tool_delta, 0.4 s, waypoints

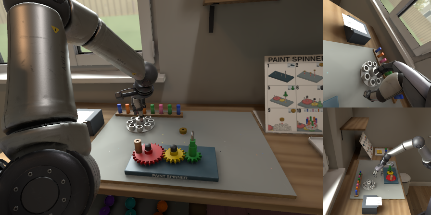R -101 324 631, 0 100 0, -35 -1 94, 46, tips 13 10 105, 20 69 105, 6 68 105, -8 34 55. Base. Camera 435, -3 43 90, 100 6 0

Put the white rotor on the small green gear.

R473582527501499500501t500501500i500500500m500500500r500500500
